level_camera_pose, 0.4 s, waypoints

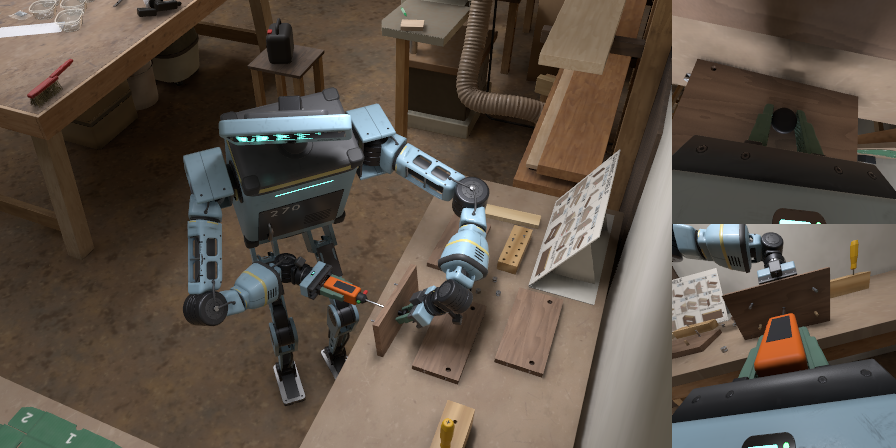R -50 1469 1299, 86 -1 -51, -51 0 -86, 42. L 117 1467 1201, -59 73 33, -49 0 -87, 30. Base. Camera 2312, -3 68 73, 100 5 0
R487867575586499449449500414042 L529867550441573533451500413030 B500500500

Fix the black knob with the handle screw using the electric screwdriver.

R486867575586499449449501414032 L528867550439571535450500414000
